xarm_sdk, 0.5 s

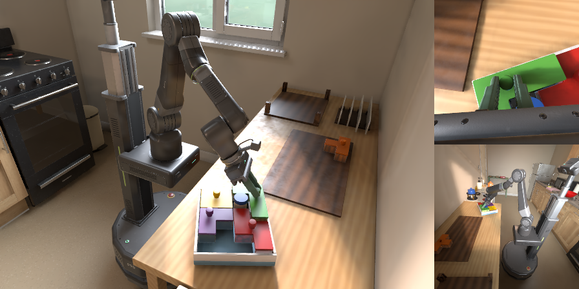R 573 -242 893, 58 13 -81, 21 -98 0, 21. Base. Camera 765 -932 1487, -37 77 -52, 89 45 3
arm.set_servo_cartesian([573.4, -242.3, 893.4, -179.7, -36.1, 11.9])
arm.set_gripper_position(163)
base.move(0.0, 0.0, 0.0)

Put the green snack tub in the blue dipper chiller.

arm.set_servo_cartesian([573.4, -241.8, 878.2, -179.7, -36.1, 12.0])
arm.set_gripper_position(1)
base.move(0.0, -0.1, 0.0)
